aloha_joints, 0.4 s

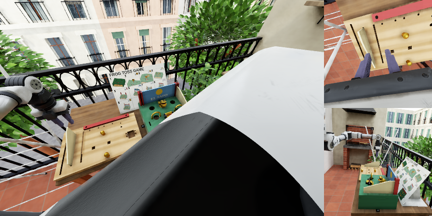R joints -53 103 90 89 77 91 -15, 789 71 192, -1 0 -100, -37 -93 0, 34. Torso joints 607. Base. Camera 228 -55 638, 49 -47 -73, -69 -72 0
[-0.917, 1.791, 1.568, 1.555, 1.347, 1.586, -0.264, 0.31, 0.607, 0.000, 0.000, 0.000]

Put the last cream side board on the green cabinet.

[-0.938, 1.754, 1.603, 1.464, 1.385, 1.567, -0.143, 0.31, 0.607, 0.000, 0.000, 0.000]
